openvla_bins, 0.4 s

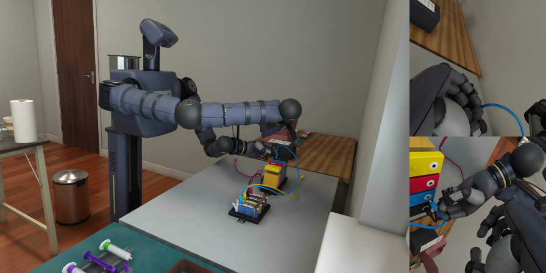R 282 -22 1058, 50 4 86, -81 36 46, 6, tips 18 32 107, 18 63 108, 6 44 75, -10 40 66, -21 39 59. L 299 64 1104, 86 30 -41, -46 12 -88, 0, tips 17 -38 107, 19 -53 110, 5 -33 95, -10 -41 62, -21 -40 56. Base. Camera 469, 6 -97 -25

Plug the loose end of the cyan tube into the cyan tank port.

128 128 128 128 128 128 18 128 128 128 128 128 128 128 128 128 128 128 128 128 128 128 127 134 129 128 126 128 0 128 128 128 128 128 128 128 128 128 128 128 128 128 128 128 128 128 128
